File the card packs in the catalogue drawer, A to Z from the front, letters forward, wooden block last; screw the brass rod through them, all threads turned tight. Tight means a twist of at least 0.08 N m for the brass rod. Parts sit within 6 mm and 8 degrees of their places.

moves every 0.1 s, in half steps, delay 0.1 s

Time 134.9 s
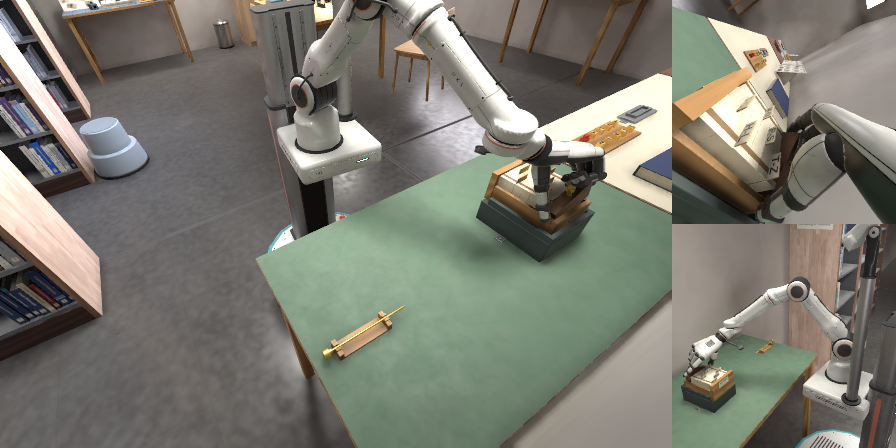C544 R639633400543586472583475550098t522486675i522649676m509562605r486557594l469556584e522529456

hold
Rt500503501m500499500
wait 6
Rr500501500
hold
Rt501503501
hold
hold
Rr500499500
Rm500500499
hold
R497500500
R496498499504500496500
R491494497507500490500
R490490496508500486500
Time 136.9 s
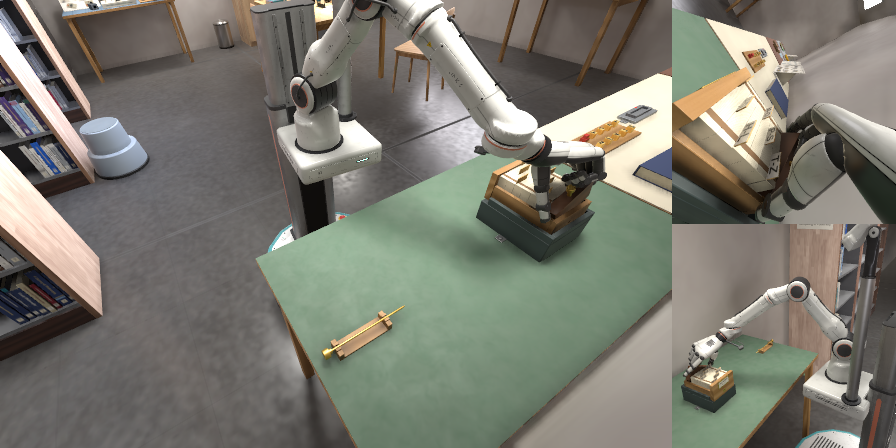C544 R639632400544586473583473550098t522486675i522649676m509562605r486557594l469556584e522529456

R490490496508500486500
R491492495507500490500
R494494497504500493500m501500500
R496496499503500494500
R496496499504500496500m500500501
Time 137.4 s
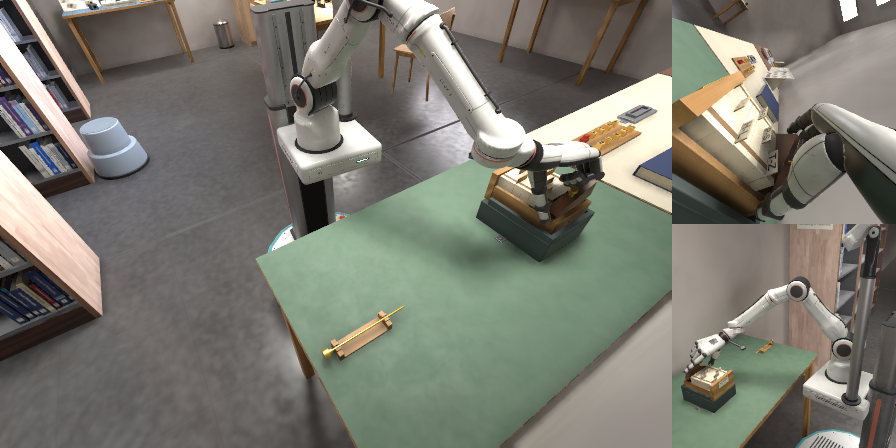C544 R638630399552582477580463548096t522488676i522649676m509562605r486557594l469556584e520529454

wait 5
Rm500499500
hold
hold
hold
hold
Rm500500499
hold
hold
hold
hold
Rm499499500
hold
hold
hold
Rm501500500
hold
hold
hold
